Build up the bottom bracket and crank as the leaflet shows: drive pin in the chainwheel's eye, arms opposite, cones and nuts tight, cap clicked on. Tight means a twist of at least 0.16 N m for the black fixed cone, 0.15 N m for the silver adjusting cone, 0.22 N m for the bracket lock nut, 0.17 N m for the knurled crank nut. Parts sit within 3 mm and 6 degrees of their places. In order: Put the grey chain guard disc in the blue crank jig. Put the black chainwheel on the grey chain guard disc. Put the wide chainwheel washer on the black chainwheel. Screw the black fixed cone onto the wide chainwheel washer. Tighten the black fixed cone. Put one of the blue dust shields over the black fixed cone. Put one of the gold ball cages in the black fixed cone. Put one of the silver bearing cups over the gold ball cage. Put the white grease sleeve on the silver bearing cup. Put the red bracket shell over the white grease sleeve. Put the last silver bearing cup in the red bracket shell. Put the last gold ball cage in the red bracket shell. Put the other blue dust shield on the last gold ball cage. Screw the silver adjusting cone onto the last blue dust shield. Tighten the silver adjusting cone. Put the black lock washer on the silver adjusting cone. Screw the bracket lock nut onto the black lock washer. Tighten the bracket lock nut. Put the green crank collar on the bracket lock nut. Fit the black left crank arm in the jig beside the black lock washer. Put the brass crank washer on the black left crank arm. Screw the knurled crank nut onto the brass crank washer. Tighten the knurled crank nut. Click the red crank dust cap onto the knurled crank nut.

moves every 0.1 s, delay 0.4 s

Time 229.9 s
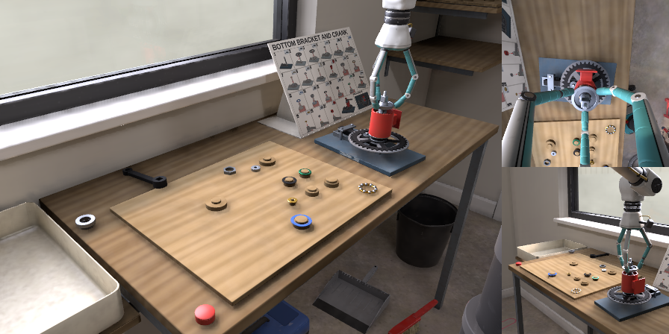C527 R591595524500600500521500402051t500468699i527516699m472516699e650480470

hold
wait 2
R500498498
hold
hold
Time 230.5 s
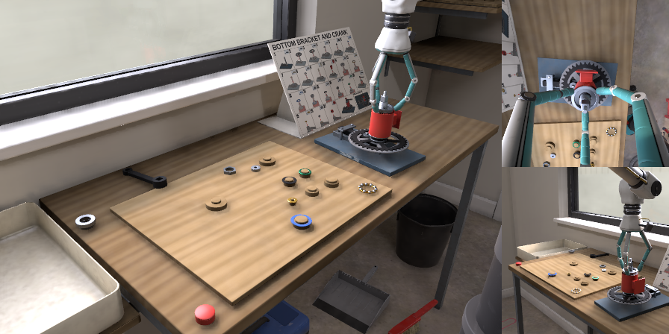C527 R591596524500600500521500402051t500468699i528515699m472516699e649480470

R500499498500507500500
R500499498500514500500
R500500498500519500500e498505502
R500500499500521500500
R500500499500521500500
R500500499500522500500
R500500498500522500500
